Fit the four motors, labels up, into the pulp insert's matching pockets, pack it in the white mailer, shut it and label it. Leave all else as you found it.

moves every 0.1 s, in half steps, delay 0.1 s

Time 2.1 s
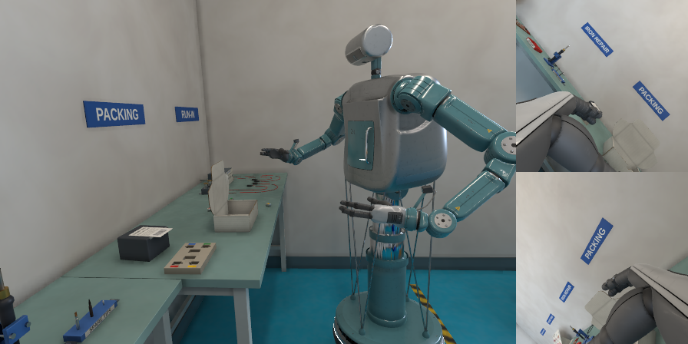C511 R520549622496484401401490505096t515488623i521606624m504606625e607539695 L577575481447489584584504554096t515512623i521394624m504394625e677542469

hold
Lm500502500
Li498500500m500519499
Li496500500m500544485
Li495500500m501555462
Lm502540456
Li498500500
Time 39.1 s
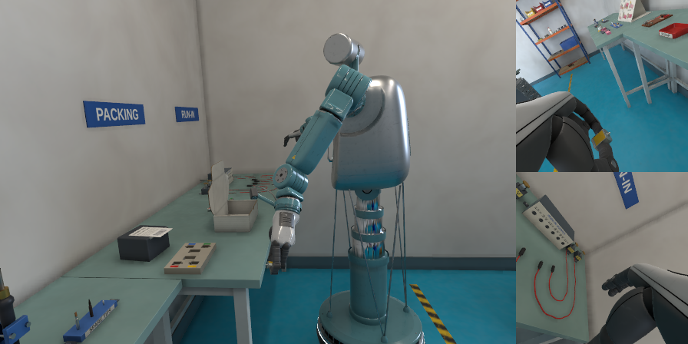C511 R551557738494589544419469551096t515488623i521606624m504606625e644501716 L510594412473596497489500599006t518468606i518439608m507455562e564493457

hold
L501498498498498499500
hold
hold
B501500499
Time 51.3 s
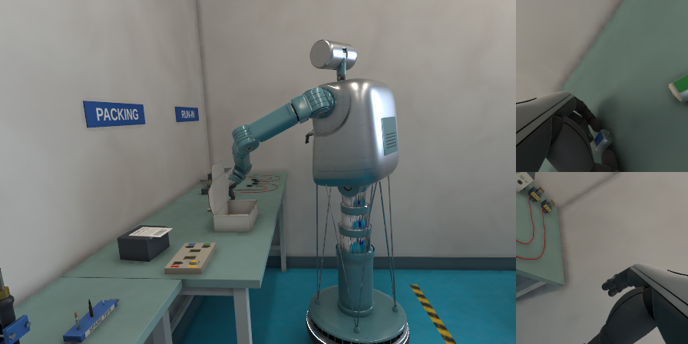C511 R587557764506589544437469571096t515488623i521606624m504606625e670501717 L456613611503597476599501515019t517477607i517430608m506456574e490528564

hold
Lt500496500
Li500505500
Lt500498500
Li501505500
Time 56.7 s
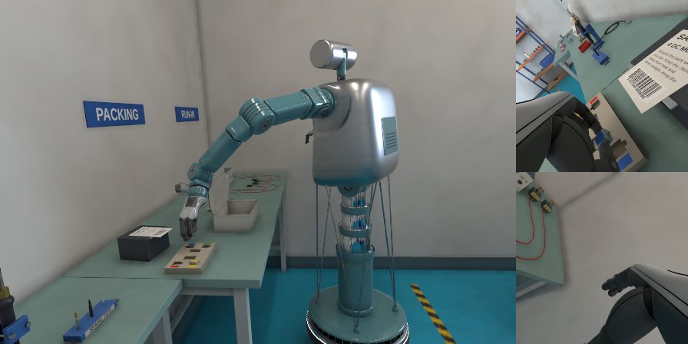C511 R587557764506589544437469571096t515488623i521606624m504606625e670501717 L444601487497600500509500600007t518469606i518439608m507455564e504506505

L500514500501500498500m500501502
L502526501502500497500
L502528501
L503526500
L500520500
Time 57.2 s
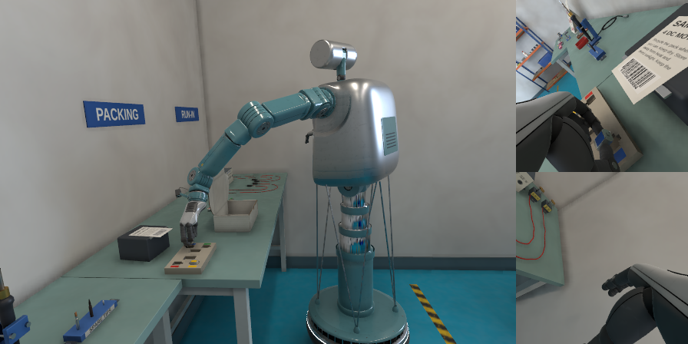C511 R587557764506589544437469571096t515488623i521606624m504606625e670501717 L445607488498600501509499600007t518469606i519439608m507456566e502510507

L500514500
L500508500
hold
L503500500
hold
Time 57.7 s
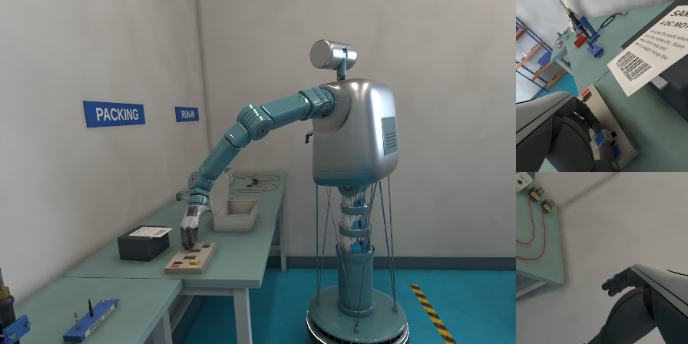C511 R587557764506589544437469571096t515488623i521606624m504606625e670501717 L445609488498600501509499600007t518469606i519439608m507456566e502511508

L503500500501502498500
L503500500501502496500
L503500500499500484500
L500502500497500476500
L497502500498500472500
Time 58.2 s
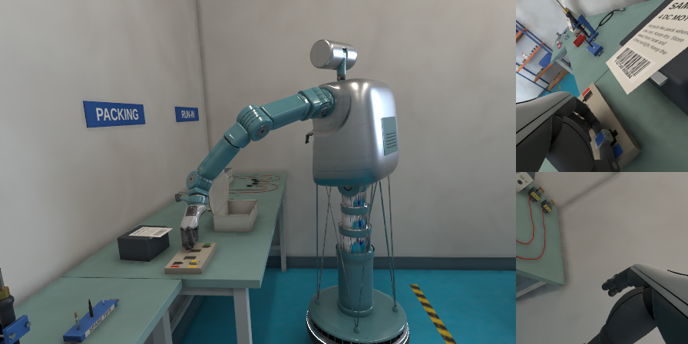C511 R587557764506589544437469571096t515488623i521606624m504606625e670501717 L446608487508600500510499600007t518470606i519440608m507456566e500513511

L496502502498500474500t500498499
L499502502499500484500i500503499
L499504502t500497499m500500499
Li501504498m500499498
Lt500496498i501505498
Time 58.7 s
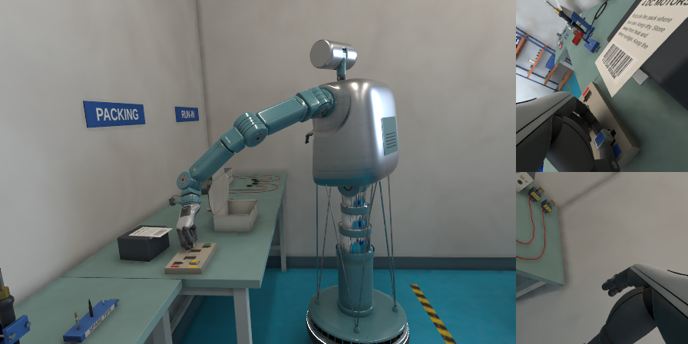C511 R587557764506589544437469571096t515488623i521606624m504606625e670501717 L446608487520598499509499600007t518469607i518440607m507456565e498517516

Lt500497499i501504499
Lt500499500i500501500m500501501
Lt500501500i500499500
Lt500502500i499499500
Lt500503500i499498500
L500502500t500503500i500497500
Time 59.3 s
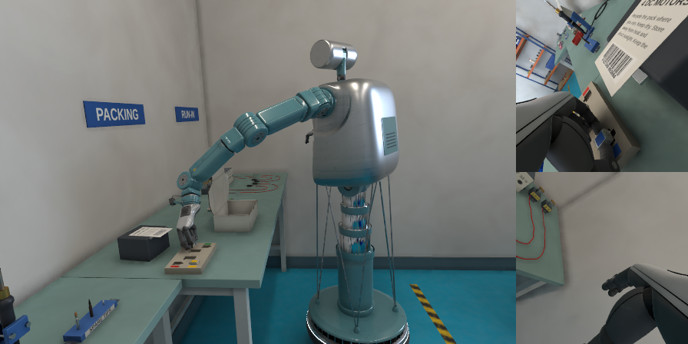C511 R587557764506589544437469571096t515488623i521606624m504606625e670501717 L446608488520598499509499600008t518470607i518439607m507456565e497517516

Lt499506500i499493500m500500502
Lt499506500i499492501m500500505
Li499493501m500500506
Lt499500500i499495501m500500505
Lt500498500i499496502m500500504
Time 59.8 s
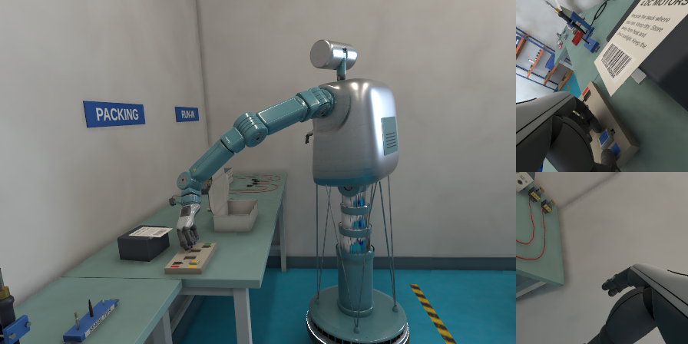C511 R587557764506589544437469571096t515488623i521606624m504606625e670501717 L446608488520598499509499600018t517477606i517432607m507456570e498517516

hold
hold
L501502498501500498500
hold
Li499499502
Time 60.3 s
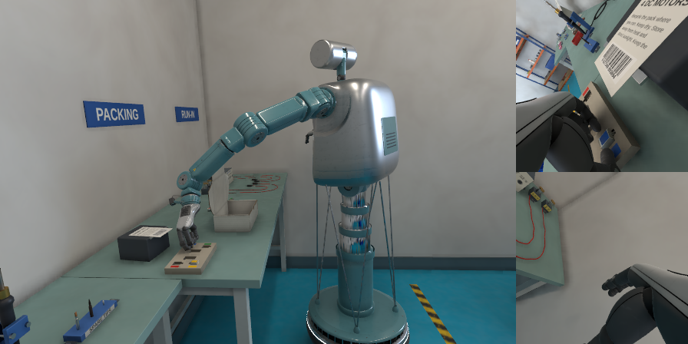C511 R587557764506589544437469571096t515488623i521606624m504606625e670501717 L446608487521598499509499600017t517475606i517430608m507456574e498517516

hold
L500504500
hold
Li499499501
hold
L502500501t500502500i499497501
L499474504500502500500
L495446511500506500500
L485432538501516498500i500500499
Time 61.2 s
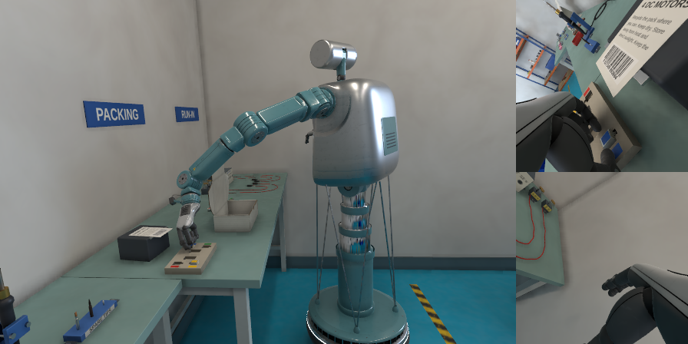C511 R587557764506589544437469571096t515488623i521606624m504606625e670501717 L446606488521598499510499599019t517476606i517429609m507456574e498515515

L476434569502526494500i500501499
L470444589503532492500
L471454594503532492500i500501500
L473464601505532493500
L478468604505532493500
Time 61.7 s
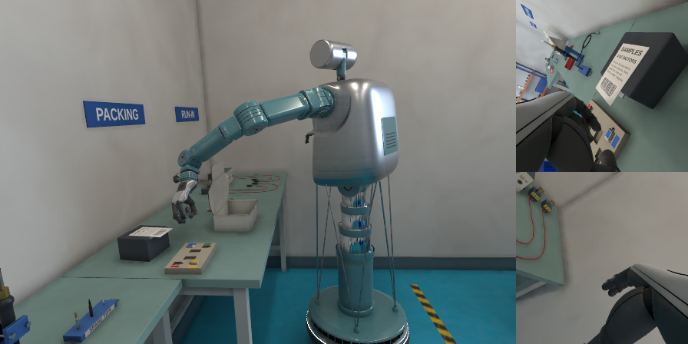C511 R587557764506589544437469571096t515488623i521606624m504606625e670501717 L439589508525597495535496594019t517477606i517429608m507456574e498507513

L483472605503532492500e480494528
L484476606504532491500
L486478607504532491500
L490482608503532492500
L494486610503532492500
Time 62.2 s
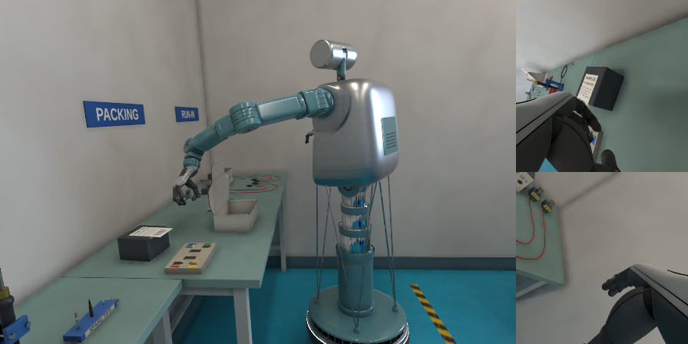C511 R587557764506589544437469571096t515488623i521606624m504606625e670501717 L435582537529595490561490579019t517477606i517429608m507456574e492507522

L496488610500532493500
L501490610499532494500
L505494611499532494500e478502560
L508498611498532496500e478500566
L510498612497534498500
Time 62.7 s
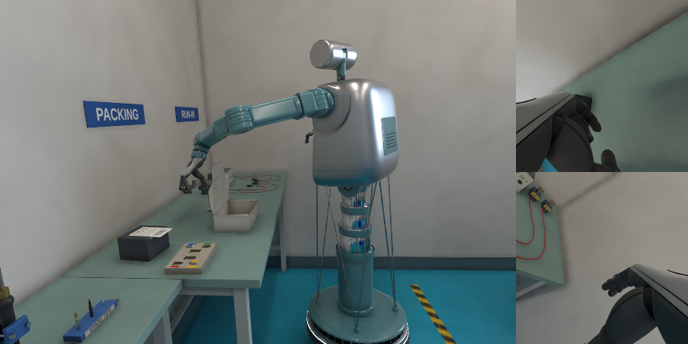C511 R587557764506589544437469571096t515488623i521606624m504606625e670501717 L436580563531593481579486560019t517477606i517429608m507456574e487509534

L515502611496534499500
L518504610494532501500
L522508608493532503500
L525510608492532504500
L529514608494532505500e503508580
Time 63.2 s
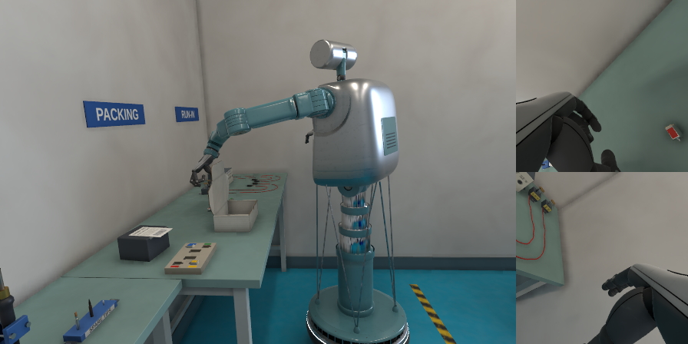C511 R587557764506589544437469571096t515488623i521606624m504606625e670501717 L440580595522592467595489531019t517477606i517429608m507456574e484512558

L533518606494532505500
L537520604494532508500
L539524601494532508500
L542526600495532507500
L544532597495532507500e527518573
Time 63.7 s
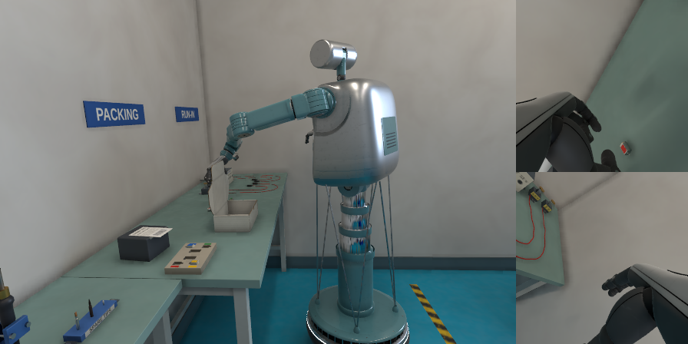C511 R587557764506589544437469571096t515488623i521606624m504606625e670501717 L449585623504590457600496502019t517477606i517429608m507456574e488516579

L548540592497532505500e533522572
L548542585497530505500e537524565
L544548563498528503500
L533550540498522503500
L516532519499512502500
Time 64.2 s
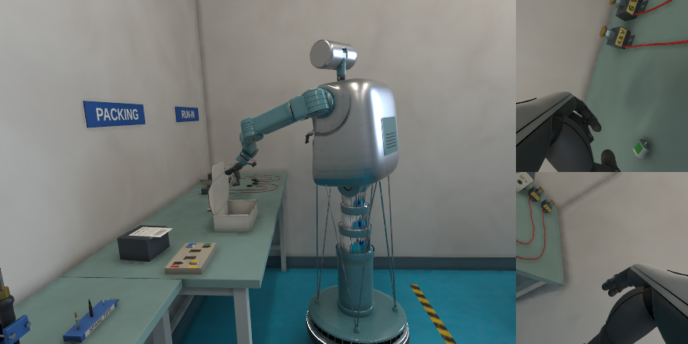C511 R587557764506589544437469571096t515488623i521606624m504606625e670501717 L460595643489588455597499476019t517477606i517429608m507456574e496521592

L505512506
hold
hold
hold
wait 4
L495518489
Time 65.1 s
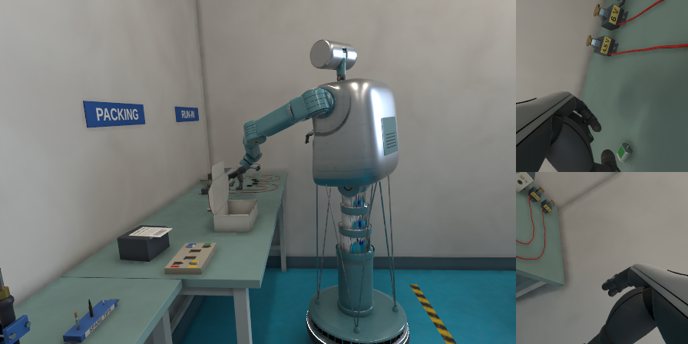C511 R587557764506589544437469571096t515488623i521606624m504606625e670501717 L462599646486588455596500471019t517477606i517429608m507456574e498524594

L492538480
L493548475
L493544475
L493540478
L494532484
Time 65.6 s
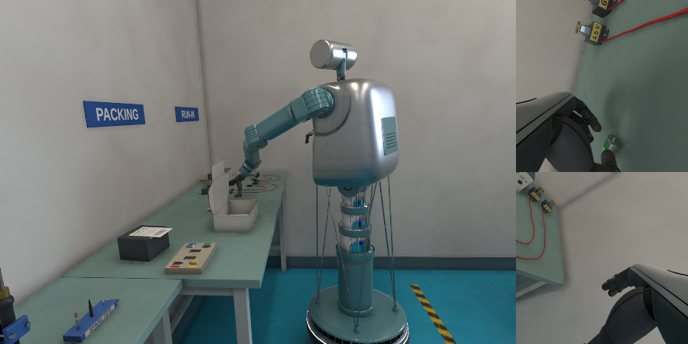C511 R587557764506589544437469571096t515488623i521606624m504606625e670501717 L461609640486588455596500471019t517477606i517429608m507456574e499529592

L497520490
L500506497
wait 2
Lt500497500i500503500
Lt501495500i501505500
hold
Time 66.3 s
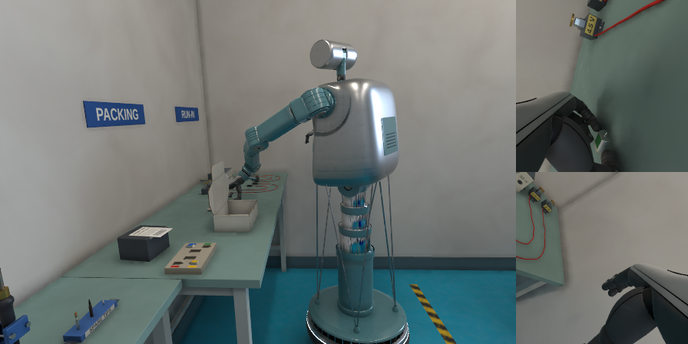C511 R587557764506589544437469571096t515488623i521606624m504606625e670501717 L460612639486588455596500471017t517475606i517431608m507456574e500531591

Li500505500
Lt500498500i500505500
Li501505500
Lt500498500i501505500
Lt500497500i500505500
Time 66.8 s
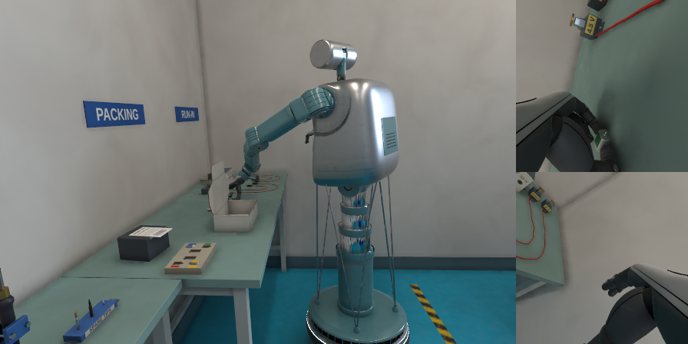C511 R587557764506589544437469571096t515488623i521606624m504606625e670501717 L460612639486588455596500471009t518471606i518438608m507456574e500531591

Lt500500499i500501500
Lt500498499i500502499m500500499
Lt501496498i501504498m500500497
Li501503498
Lt500498499m500500497
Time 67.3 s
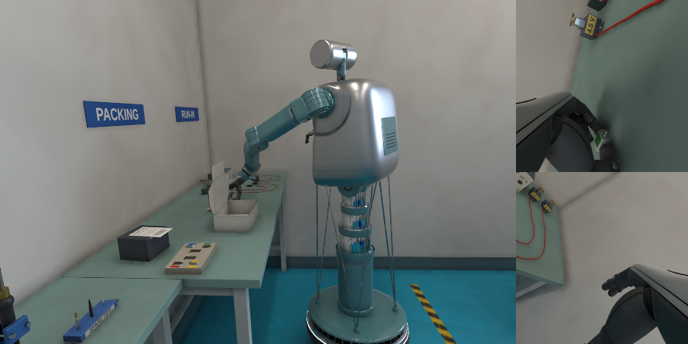C511 R587557764506589544437469571096t515488623i521606624m504606625e670501717 L460612639486588455596500471007t518469606i518439607m507456572e500531591

Lm500500497
Lt500500499i500502499m500500497
Li500503499m500500497
Li500502499m500500497
hold
Li500501500
hold
Lm500500501
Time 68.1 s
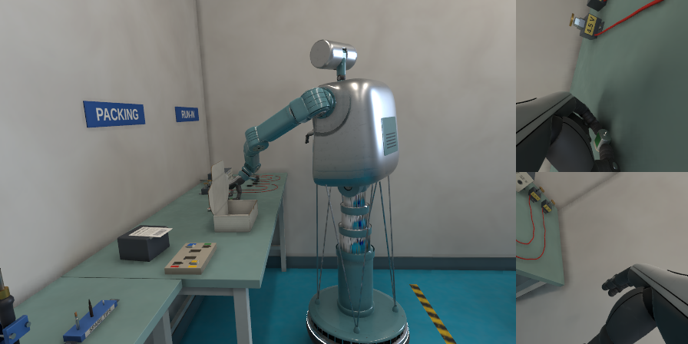C511 R587557764506589544437469571096t515488623i521606624m504606625e670501717 L460613639486588455596500471007t518470606i518439607m507456566e500531591

hold
hold
L500474500500506500500
L500448500501512498500e465460470
L503440500504524498500t500498500i501504499e457450457
L508446499503534495500
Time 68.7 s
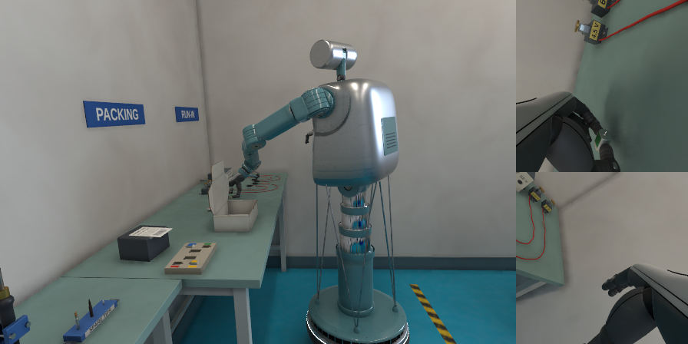C511 R587557764506589544437469571096t515488623i521606624m504606625e670501717 L460607639485588456594500467008t518470606i518439608m507456567e496527588

L511448498502538494500t500499500
L511448498502538494500t499498499
L511448498500538493500t499499499m500499499
L513450499499538492500
L516450499497538490500t500499499e483456459
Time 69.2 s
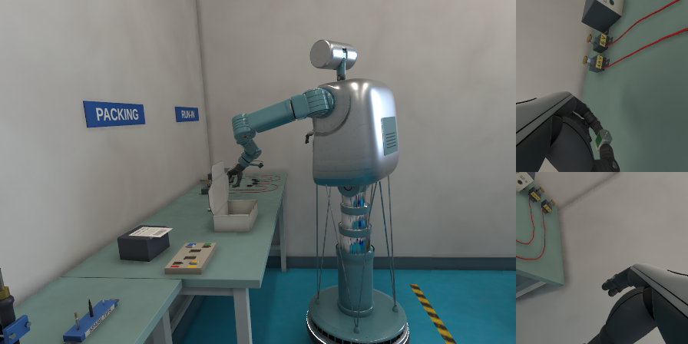C511 R587557764506589544437469571096t515488623i521606624m504606625e670501717 L463592639475590465575496434007t517469607i518439608m507456566e486514572

L516450499498538489500e486456461
L516452499497536490500e489458460
L518452498499536492500m500501501e491460464
L521452498497538493500e494464464
L521452498496538492500
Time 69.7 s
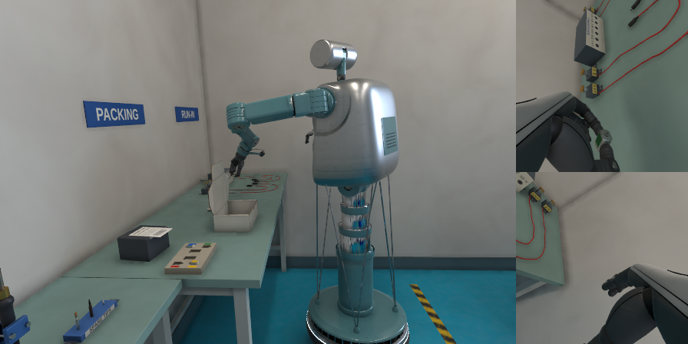C511 R587557764506589544437469571096t515488623i521606624m504606625e670501717 L467580639471592472551490414007t518469607i518439608m507456566e483504564

L524454497497538493500
L528458498499538494500
L533460499499538494500
L537464496500538493500
L544474497502538494500
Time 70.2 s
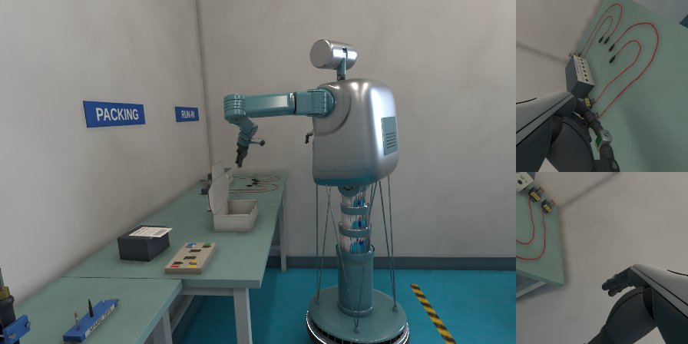C511 R587557764506589544437469571096t515488623i521606624m504606625e670501717 L475567638468593483513486402007t518469607i518439608m507456567e483496553

L548486497503540495500
L548502497505540493500e502494480
L545516495505538493500
L542526495505538493500
L539532496505538493500
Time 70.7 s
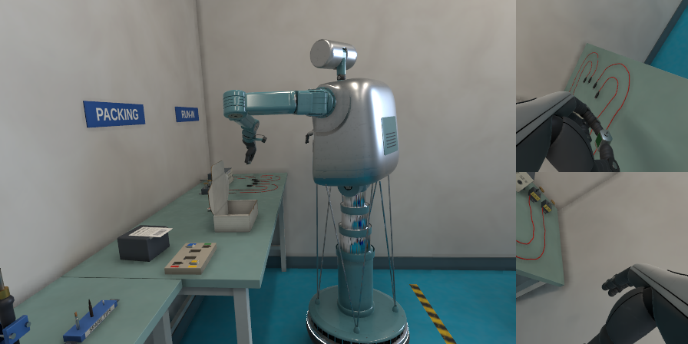C511 R587557764506589544437469571096t515488623i521606624m504606625e670501717 L487566638469595498476490403007t518469607i518439608m507456567e483495548

L537536496506538492500
L534538497506538492500
L531538497503538492500
L533540499503538492500
L533538499503538492500
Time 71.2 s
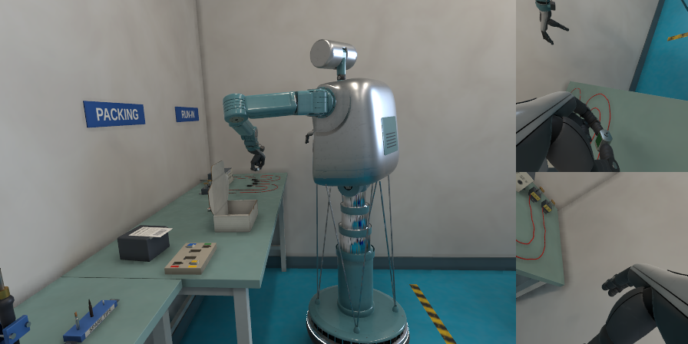C511 R587557764506589544437469571096t515488623i521606624m504606625e670501717 L497576637478597511444497417007t518469607i518439608m507456567e483500549

L536534498500540493500
L538524498499538494500
L538516498498534496500
L524506500498522499500
hold
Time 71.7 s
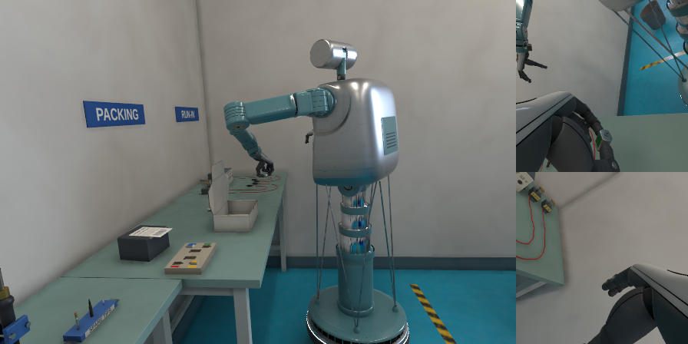C511 R587557764506589544437469571096t515488623i521606624m504606625e670501717 L506583637487598517421500438007t518469607i518439608m507456567e483506552

hold
L501500498
hold
B500500501
B500504506
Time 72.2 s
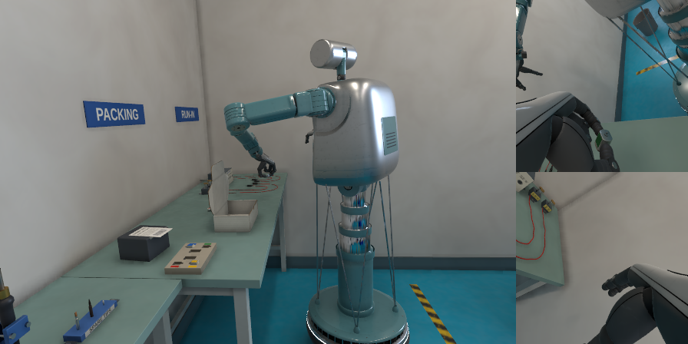C511 R587557764506589544437469571096t515488623i521606624m504606625e670501717 L508583637488598517419500441007t518469607i518439608m507456567e483506553

B500510515
B499516526
L497502498 B499523537
Le499498502 B499529546
B499534554
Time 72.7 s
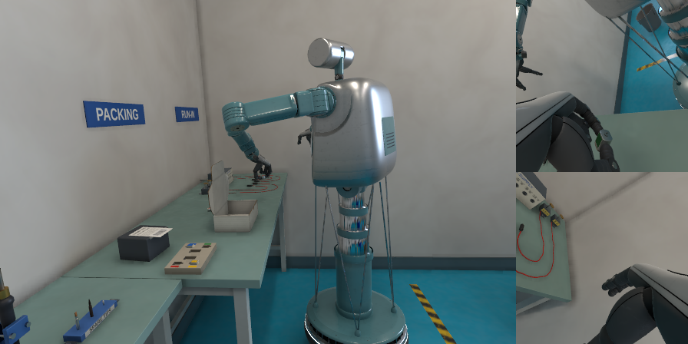C511 R570557757503589545431469566096t515488623i521606624m504606625e656501716 L501583624486598516424500435007t518469607i518439608m507456567e483506538

B498538562
B497542568
B497545572
B497546575
B496547576
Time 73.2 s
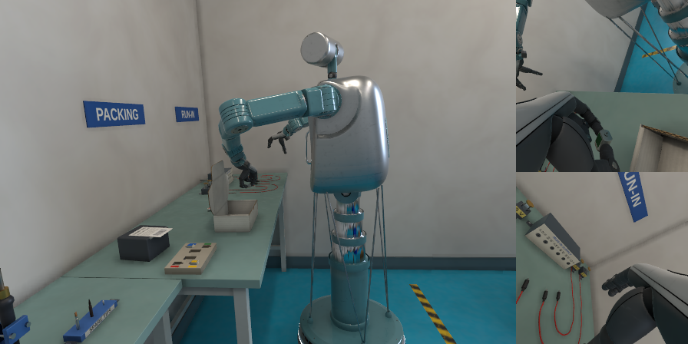C511 R515557719491589544416469545096t515488623i521606624m504606625e604501702 L484583573483598512445500417007t518469607i518439608m507456567e492506480

B496547576
B497546574
B497544571
B497541567
B498537560
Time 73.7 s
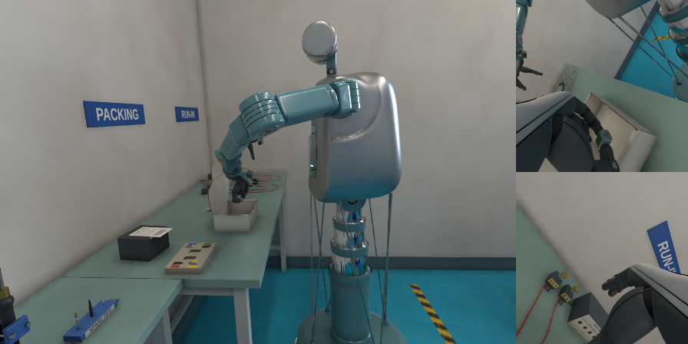C511 R471557665479589539407469519096t515488623i521606624m504606625e562501675 L483583517480598506471500404007t518469607i518439608m507456567e517506431

B498532553
B499527544
B499521535
B500515524
B500509514
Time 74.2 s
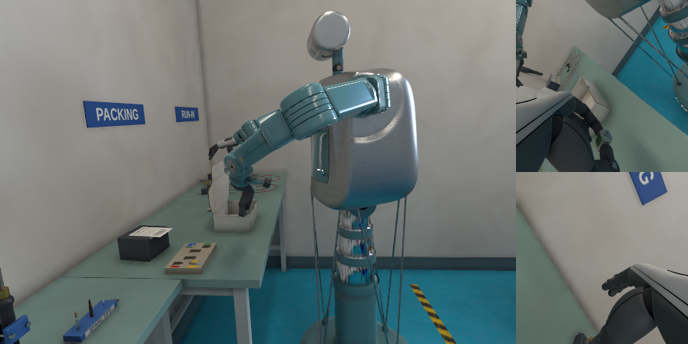C511 R452557627472589535405469502096t515488623i521606624m504606625e542501655 L491583483479598503488500401007t518469607i518439608m507456567e536506407

hold
hold
hold
hold
hold
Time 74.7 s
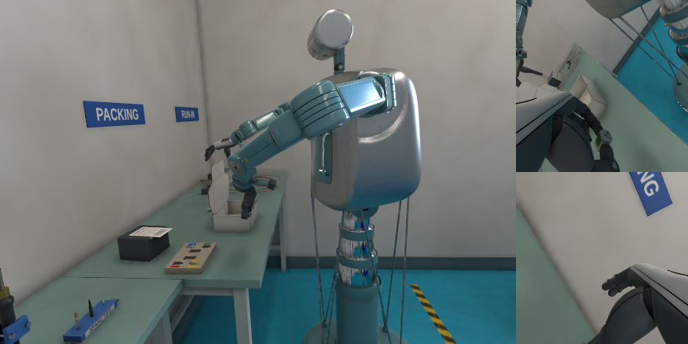C511 R451557624471589534405469501096t515488623i521606624m504606625e541501654 L491583481479598502489500401007t518469607i518439608m507456567e537506406

hold
hold
L471512507
L439524511503500500500
L414532515
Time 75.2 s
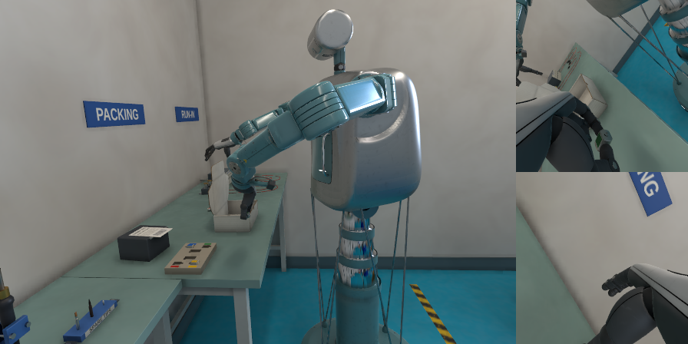C511 R451557624471589534405469501096t515488623i521606624m504606625e541501654 L489584481479598502489500401007t518469607i518439608m507456567e536507407

L400534518503498500500i500504498
L396536520500498500500t501498499m500499499e447540580
L400540520t501497499i501505497m500499498e446538591
L418548516496500502500m500499497
L444552510t500496498i501505497
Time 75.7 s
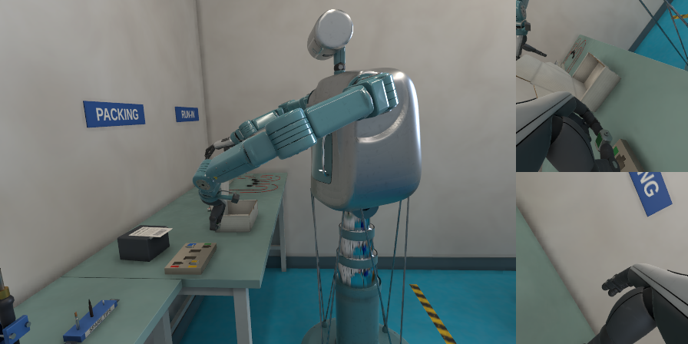C511 R451557624471589534405469501096t515488623i521606624m504606625e541501654 L464593486480598504490502401007t518469607i518440607m507455566e523518426

L471532504m500500498
L492512501
Lt500497498
Lt499499499i500503499
L498502499499498502500t499500499i500502499m500500502
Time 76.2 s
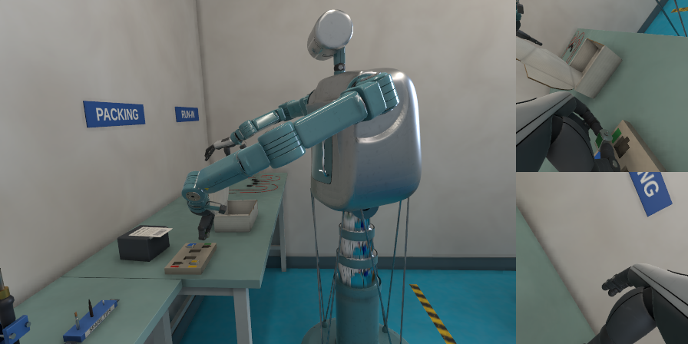C511 R451557624471589534405469501096t515488623i521606624m504606625e541501654 L456601487480598502490500401007t519469607i518440607m507455563e520524437

L497514500497500505500
L499526502497502508500m500501503
L500530503
L500526500
L500520500
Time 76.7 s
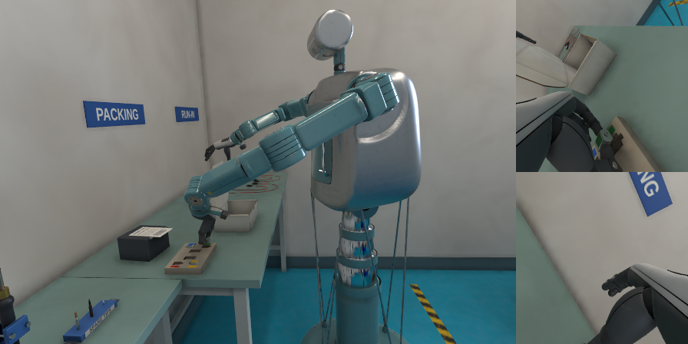C511 R451557624471589534405469501096t515488623i521606624m504606625e541501654 L456605487476597501489498401007t518470607i518440607m507456566e520527438

L500514500
L500506500
L498502499
L497502500
L496500502
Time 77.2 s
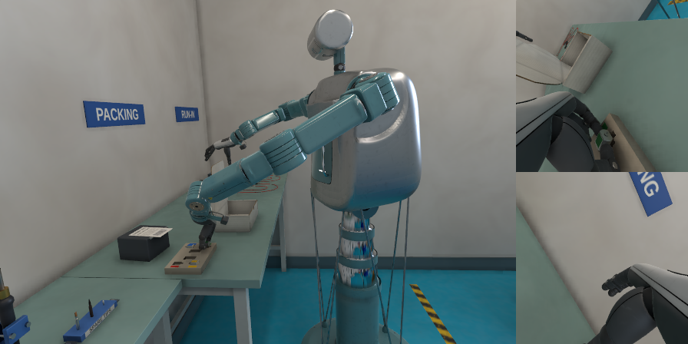C511 R451557624471589534405469501096t515488623i521606624m504606625e541501654 L456608487476597501489498401007t518470607i518440607m507456566e520529440

L496500502499500502500
L496500499501500506500
L498500499501502516500
L501502498501500523500
L504502498503500527500
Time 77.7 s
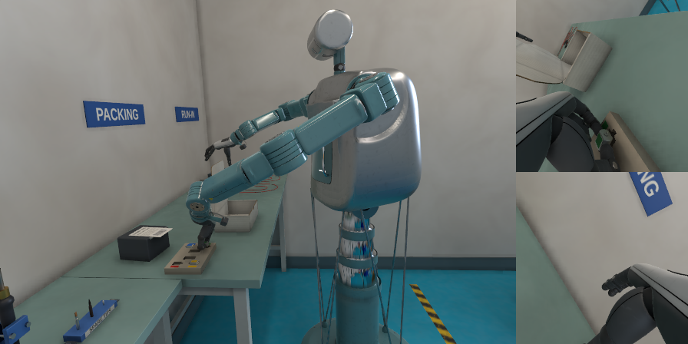C511 R451557624471589534405469501096t515488623i521606624m504606625e541501654 L455608488471596501489498401007t518470606i518440607m507456566e521529439

L506502499503500527500e519504462
L503502500500500517500t500498499i501503499
hold
Lt500497499i501504499m500499498
hold
